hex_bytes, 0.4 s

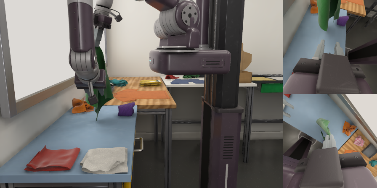R -198 -19 1045, -25 97 1, -74 -20 64, 2. L -167 152 848, -3 55 83, 100 0 4, 35. Base. Camera 1136, 0 19 98, 100 1 0

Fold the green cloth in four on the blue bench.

800800800800800800F7F8008008008008008009F9800800800
